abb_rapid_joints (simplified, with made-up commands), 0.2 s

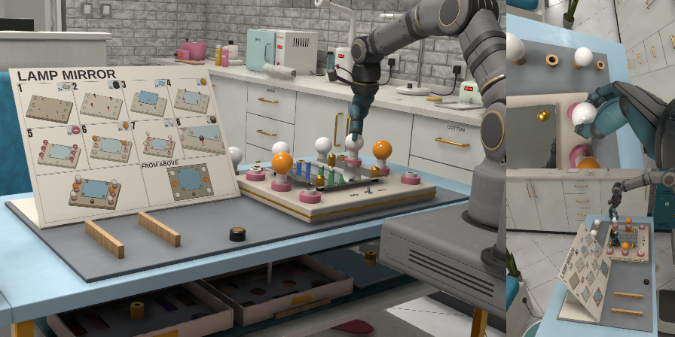R joints 21 39 13 74 -15 60 41, 554 -99 941, -31 34 -89, 62 -63 -46, 34, tips 12 14 104, 21 60 105, 5 61 105. Torso joints 538. Base. Camera -549 951 1234, 80 -55 -24, -56 -83 4
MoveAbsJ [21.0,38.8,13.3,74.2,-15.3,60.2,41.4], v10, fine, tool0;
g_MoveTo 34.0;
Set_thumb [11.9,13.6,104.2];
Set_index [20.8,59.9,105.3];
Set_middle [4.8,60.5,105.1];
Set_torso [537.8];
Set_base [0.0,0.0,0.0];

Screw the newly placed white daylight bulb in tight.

MoveAbsJ [13.5,37.4,4.0,75.5,-13.2,64.5,77.8], v200, fine, tool0;
g_MoveTo 19.0;
Set_thumb [14.9,33.6,100.1];
Set_index [19.0,48.1,102.3];
Set_middle [4.6,48.7,101.2];
Set_base [0.0,0.1,0.0];
